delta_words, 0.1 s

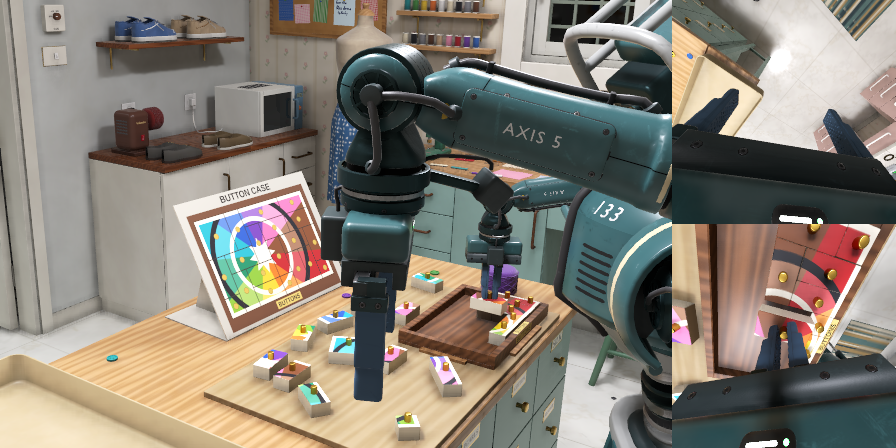R 340 615 1518, 0 100 0, 100 0 -8, 11. L 39 279 565, 0 100 0, -14 0 -99, 110. Base. Camera 1569, 1 30 96, 100 -2 0

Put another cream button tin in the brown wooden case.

R left 1 down 12 tipaway 1 close 10 L right 0 B500500500
